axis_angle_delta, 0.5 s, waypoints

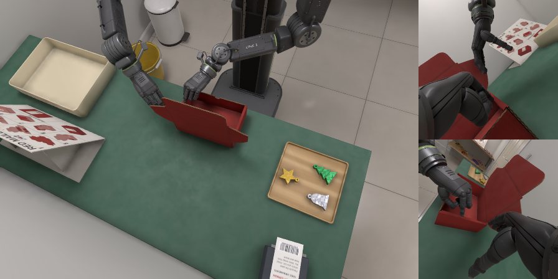R 472 -176 133, -1 2 -100, 45 89 1, 81, tips 13 -11 103, 18 89 104, 3 89 105, -10 90 102, -23 88 86. L 421 -88 78, 54 -19 -82, -78 27 -57, 0, tips 18 -37 68, 14 -45 106, 5 -36 62, -8 -34 55, -19 -32 50. Base. Camera 778 244 869, -29 -22 -93, -40 91 -9

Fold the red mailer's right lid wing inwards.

right position: 3.3 -0.7 0.2; rotation: 0.63 0.40 -0.67 24.6; gripper: 8.1; thumb: 0.0 0.0 0.0; index: 0.0 0.0 0.0; middle: 0.0 0.0 0.0; ring: 0.0 0.0 0.0; little: -0.1 0.0 0.0
left position: 0.2 0.1 -0.9; rotation: 0.58 0.81 0.12 1.1; thumb: 0.0 0.0 0.1; index: 0.2 1.3 -0.5; middle: 0.0 0.0 0.0; ring: 0.0 0.0 0.0; little: 0.0 0.0 0.0
base: 0.0 0.0 0.0
